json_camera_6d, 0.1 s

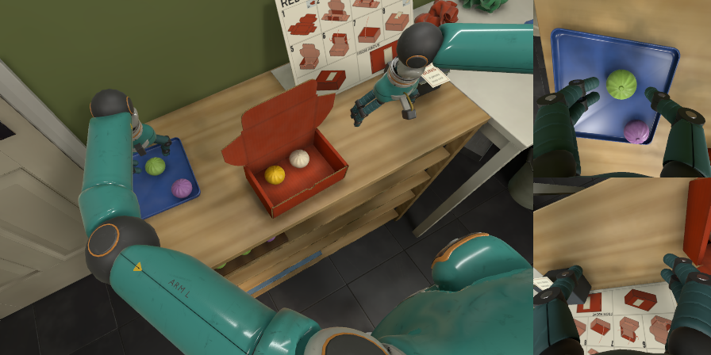R 278 -161 760, 8 27 96, -96 29 0, 112, tips 0 -65 146, 12 64 147, -12 64 146. L -301 -48 816, -4 35 93, 86 -46 21, 63, tips 0 41 146, 12 -39 146, -12 -40 147. Base. Camera 1531, -5 -48 -88
{"right": {"position": [0.278, -0.161, 0.760], "rotation": [0.275, 0.920, -0.279, -0.958, 0.286, -0.003], "gripper": 0.112, "thumb": [0.000, -0.065, 0.146], "index": [0.012, 0.064, 0.147], "middle": [-0.012, 0.064, 0.146]}, "left": {"position": [-0.301, -0.048, 0.816], "rotation": [-0.503, -0.815, 0.288, 0.863, -0.460, 0.208], "gripper": 0.063, "thumb": [0.000, 0.041, 0.146], "index": [0.012, -0.039, 0.146], "middle": [-0.012, -0.040, 0.147]}, "base": [0.000, 0.000, 0.000]}

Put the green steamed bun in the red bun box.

{"right": {"position": [0.277, -0.162, 0.760], "rotation": [0.276, 0.920, -0.279, -0.958, 0.286, -0.003], "gripper": 0.112, "thumb": [0.000, -0.065, 0.146], "index": [0.012, 0.064, 0.147], "middle": [-0.012, 0.064, 0.146]}, "left": {"position": [-0.300, -0.037, 0.837], "rotation": [-0.503, -0.816, 0.285, 0.864, -0.459, 0.209], "gripper": 0.064, "thumb": [0.000, 0.041, 0.146], "index": [0.012, -0.039, 0.146], "middle": [-0.012, -0.040, 0.147]}, "base": [0.000, 0.000, 0.000]}
